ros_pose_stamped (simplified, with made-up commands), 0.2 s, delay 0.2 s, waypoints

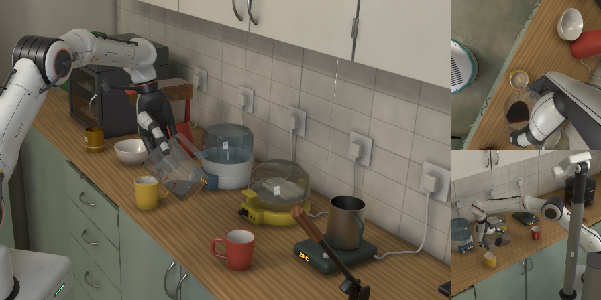R 264 606 165, 55 -52 -65, -25 64 -72, 116, tips 21 1 176, 30 146 178, 6 131 178, -18 134 173, -39 134 153. Camera 732 -897 797, -18 92 -36, 98 20 3
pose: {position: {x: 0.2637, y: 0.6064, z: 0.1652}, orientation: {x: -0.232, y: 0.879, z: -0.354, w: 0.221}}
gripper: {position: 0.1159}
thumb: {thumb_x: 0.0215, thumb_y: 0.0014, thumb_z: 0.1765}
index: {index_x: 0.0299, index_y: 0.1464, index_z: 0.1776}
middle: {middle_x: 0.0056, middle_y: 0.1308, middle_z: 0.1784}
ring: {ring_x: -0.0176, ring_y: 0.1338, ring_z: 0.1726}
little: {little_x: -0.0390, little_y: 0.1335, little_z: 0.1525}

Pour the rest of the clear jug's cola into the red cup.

pose: {position: {x: 0.2634, y: 0.6062, z: 0.1667}, orientation: {x: -0.232, y: 0.876, z: -0.359, w: 0.223}}
gripper: {position: 0.1005}
thumb: {thumb_x: 0.0237, thumb_y: 0.0345, thumb_z: 0.1764}
index: {index_x: 0.0297, index_y: 0.1297, index_z: 0.1822}
middle: {middle_x: 0.0059, middle_y: 0.1209, middle_z: 0.1775}
ring: {ring_x: -0.0176, ring_y: 0.1336, ring_z: 0.1726}
little: {little_x: -0.0395, little_y: 0.1355, little_z: 0.1517}
